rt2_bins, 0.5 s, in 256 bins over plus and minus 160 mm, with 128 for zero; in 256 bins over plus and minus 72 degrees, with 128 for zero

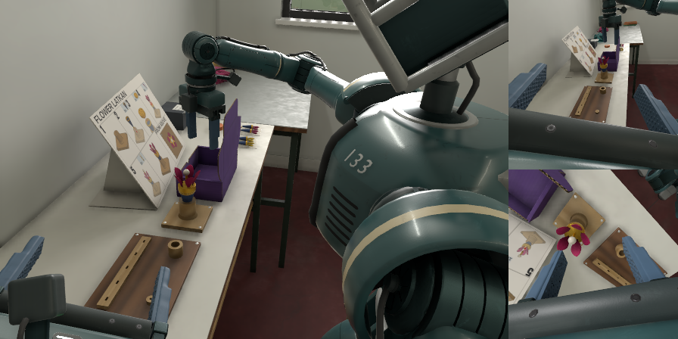R 419 -330 248, -1 -1 -100, -80 60 0, 70. L 372 237 363, 23 -97 -7, -92 -19 -33, 110. Base. Camera 198 504 632, 10 -87 -47, -99 -14 5

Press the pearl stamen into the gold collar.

1 128 128 128 128 128 128 92 128 128 128 128 128 128 0 128 128 128
